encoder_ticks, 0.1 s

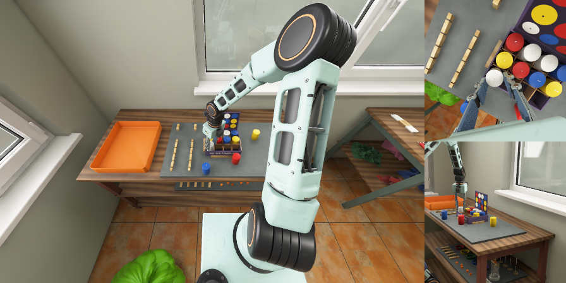R joints 13 38 34 116 -35 29 -1, 478 141 105, 9 10 -99, 71 -70 0, 43. Torso joints 346. Base. Head 0 52. Camera -4 135 736, 62 0 -78, 0 -100 0
2192,2482,2435,3363,1647,2378,2042,43,346,0,0,2048,2048,2635

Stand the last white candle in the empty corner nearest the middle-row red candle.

2182,2505,2422,3364,1612,2356,2071,39,347,0,0,2048,2048,2635
